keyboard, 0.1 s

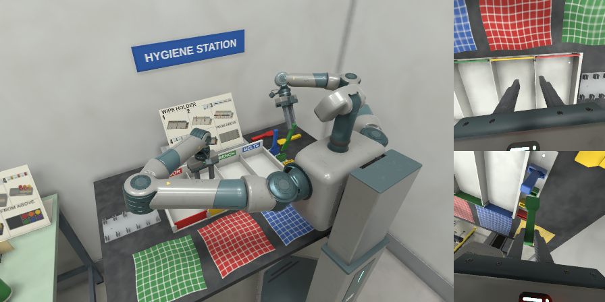R 326 753 1213, 21 84 -50, 79 16 59, 23. L -127 830 856, 0 100 0, -85 0 -52, 52. Base. Camera 982, -2 60 80, 100 4 0

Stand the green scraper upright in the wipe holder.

R> a10 s2 e2 l2 x23
